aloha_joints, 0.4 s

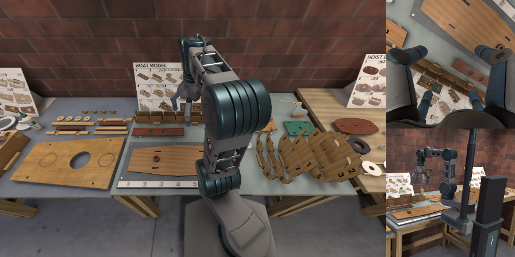R joints -33 18 -5 107 1 77 -64, 495 169 193, 3 0 -100, 21 98 1, 128, tips 0 -72 158, 74 0 158, 0 74 158, -74 0 158. Torso joints 580. Base. Head 0 52. Camera 15 163 665, 62 0 -78, 0 -100 0
[-0.577, 0.309, -0.092, 1.863, 0.021, 1.347, -1.116, 0.80, 0.000, -0.072, 0.158, 0.074, 0.000, 0.158, 0.000, 0.074, 0.158, -0.074, 0.000, 0.158, 0.580, 0.000, 0.000, 0.000, 0.001, 0.899]

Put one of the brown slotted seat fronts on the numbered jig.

[-0.625, 0.302, 0.249, 1.659, 0.001, 1.226, -0.746, 0.59, 0.000, -0.053, 0.158, 0.057, 0.000, 0.158, 0.000, 0.057, 0.158, -0.057, 0.000, 0.158, 0.580, 0.000, 0.000, 0.000, 0.001, 0.899]
